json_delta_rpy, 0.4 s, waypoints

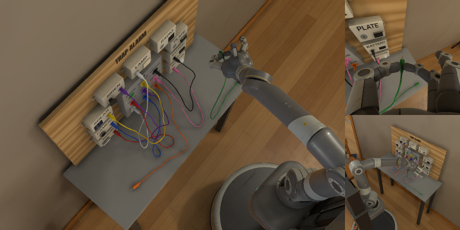R 617 -119 285, 75 -33 -58, -38 -92 5, 5, tips 0 -16 159, 30 93 177, 0 13 161, -30 92 177. Base. Camera 234 574 1490, 26 -28 -92, -70 -71 3

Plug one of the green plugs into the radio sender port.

{"arm": {"position": {"x": -0.1, "y": 19.5, "z": 16.2}, "rotation": {"roll": 0.4, "pitch": 0.3, "yaw": 5.1}, "grip": 0.00, "thumb": {"thumb_x": 0.0, "thumb_y": 9.1, "thumb_z": -5.9}, "index": {"index_x": 0.0, "index_y": 0.2, "index_z": -0.1}, "middle": {"middle_x": 0.0, "middle_y": -15.0, "middle_z": -9.1}, "ring": {"ring_x": 0.0, "ring_y": 1.4, "ring_z": -0.5}}}
